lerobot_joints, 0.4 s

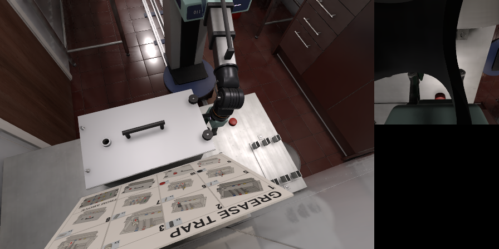R joints 14 80 93 93 -11 -78 78, 669 -192 24, 0 -19 -98, -100 0 0, 52. Torso joints 590. Camera 931 -418 767, -38 19 -91, 32 95 6
{"j1.pos": 13.6, "j2.pos": 80.4, "j3.pos": 92.7, "j4.pos": 92.7, "j5.pos": -10.7, "j6.pos": -77.9, "j7.pos": 78.5, "grip.pos": 54, "t1.pos": 589.5}

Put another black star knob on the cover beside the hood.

{"j1.pos": 13.5, "j2.pos": 79.6, "j3.pos": 93.0, "j4.pos": 93.0, "j5.pos": -10.9, "j6.pos": -76.9, "j7.pos": 78.9, "grip.pos": 54, "t1.pos": 589.5}
